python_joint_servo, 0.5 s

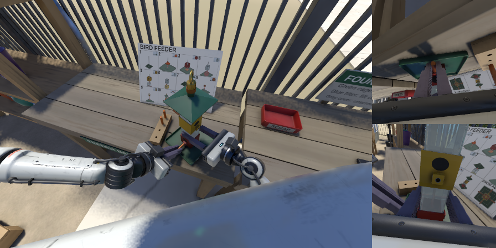R joints -28 2 -3 129 -129 39 -53, 427 -94 97, 81 54 -24, 56 -83 2, 52. L joints 75 35 -119 125 3 -43 77, 382 -31 34, 43 -62 -66, 82 57 0, 11. Torso joints 401. Base. Head -12 54. Camera 143 -17 541, 58 -12 -81, -21 -98 0
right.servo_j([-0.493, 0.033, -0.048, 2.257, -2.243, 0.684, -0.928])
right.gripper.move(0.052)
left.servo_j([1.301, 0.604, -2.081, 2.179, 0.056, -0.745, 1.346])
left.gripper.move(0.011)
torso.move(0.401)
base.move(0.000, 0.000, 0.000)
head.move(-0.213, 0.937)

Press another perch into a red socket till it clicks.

right.servo_j([-0.497, 0.033, -0.054, 2.257, -2.236, 0.689, -0.926])
right.gripper.move(0.045)
left.servo_j([1.283, 0.636, -2.080, 2.195, 0.022, -0.737, 1.346])
left.gripper.move(0.032)
base.move(0.000, 0.000, 0.001)
